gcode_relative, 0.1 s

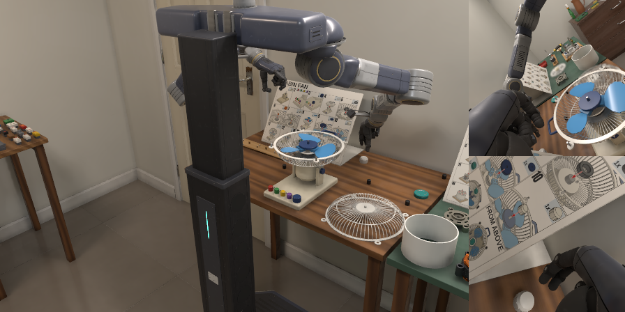R 588 -104 83, 0 0 -100, 75 66 0, 42, tips 15 18 124, 24 75 125, 6 76 125, -10 40 66, -21 39 60. L 361 164 316, 1 -29 -96, -4 96 -29, 25, tips 16 -19 107, 16 -75 108, 7 -43 74, -10 -40 66, -21 -39 59. Base. Camera -843 -822 811, 63 64 -44, 69 -72 -6

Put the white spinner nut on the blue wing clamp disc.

T1 G91 G1 X3.1 Y2.3 Z-6.7 A0.2 B0.0 C-0.4 S41.7
T2 G91 G1 X0.1 Y0.4 Z-0.1 A0.0 B0.0 C0.0 S25.4
